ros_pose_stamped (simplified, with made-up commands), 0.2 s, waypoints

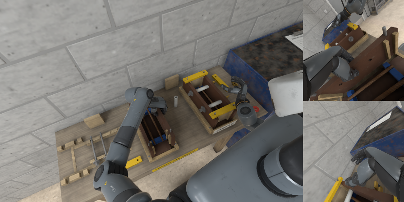R 423 -435 193, 98 3 -21, 3 -100 -1, 61, tips 17 8 124, 27 85 125, 6 86 124, -13 40 66. L 511 -37 137, -1 1 -100, 25 97 1, 11, tips 18 -30 123, 25 -59 124, 6 -57 124, -13 -55 121. Base. Camera 99 185 931, 52 -23 -82, -53 -84 -10
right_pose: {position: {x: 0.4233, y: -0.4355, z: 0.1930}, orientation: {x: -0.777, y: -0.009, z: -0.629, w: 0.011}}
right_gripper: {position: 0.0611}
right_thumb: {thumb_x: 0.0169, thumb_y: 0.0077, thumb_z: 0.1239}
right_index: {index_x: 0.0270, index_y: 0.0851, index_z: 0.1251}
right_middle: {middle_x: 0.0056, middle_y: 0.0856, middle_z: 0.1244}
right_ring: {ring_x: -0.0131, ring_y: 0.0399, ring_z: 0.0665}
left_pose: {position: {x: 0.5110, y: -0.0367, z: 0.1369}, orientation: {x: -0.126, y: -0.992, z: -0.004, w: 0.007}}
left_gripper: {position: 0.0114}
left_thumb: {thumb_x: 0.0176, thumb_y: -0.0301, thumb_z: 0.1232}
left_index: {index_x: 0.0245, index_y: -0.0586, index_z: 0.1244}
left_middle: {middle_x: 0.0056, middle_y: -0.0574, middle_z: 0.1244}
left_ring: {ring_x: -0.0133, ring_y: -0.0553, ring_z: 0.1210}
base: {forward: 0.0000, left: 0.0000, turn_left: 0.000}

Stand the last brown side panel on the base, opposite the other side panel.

right_pose: {position: {x: 0.4228, y: -0.4355, z: 0.1933}, orientation: {x: -0.777, y: -0.009, z: -0.630, w: 0.011}}
right_thumb: {thumb_x: 0.0170, thumb_y: 0.0073, thumb_z: 0.1238}
right_index: {index_x: 0.0266, index_y: 0.0853, index_z: 0.1250}
right_ring: {ring_x: -0.0131, ring_y: 0.0399, ring_z: 0.0666}
left_pose: {position: {x: 0.5107, y: -0.0355, z: 0.1334}, orientation: {x: -0.126, y: -0.992, z: -0.005, w: 0.004}}
left_gripper: {position: 0.0000}
left_thumb: {thumb_x: 0.0229, thumb_y: -0.0703, thumb_z: 0.1031}
left_index: {index_x: 0.0225, index_y: -0.0351, index_z: 0.1128}
left_middle: {middle_x: 0.0056, middle_y: -0.0467, middle_z: 0.1194}
left_ring: {ring_x: -0.0124, ring_y: -0.0477, ring_z: 0.1179}
